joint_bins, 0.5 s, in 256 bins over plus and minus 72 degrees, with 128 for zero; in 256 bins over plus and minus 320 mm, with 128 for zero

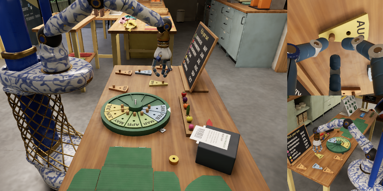R joints 3 51 32 75 -28 61 -116, 604 152 69, 0 0 -100, -86 52 0, 24, tips 0 -20 146, 17 10 147, -17 10 147. Torso joints 504. Base. Camera 824 -860 527, -26 83 -50, 95 30 0

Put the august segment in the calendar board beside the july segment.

128 130 128 127 127 127 127 42 128 128 128 128 128 128 128 128 128 128 128 128 128
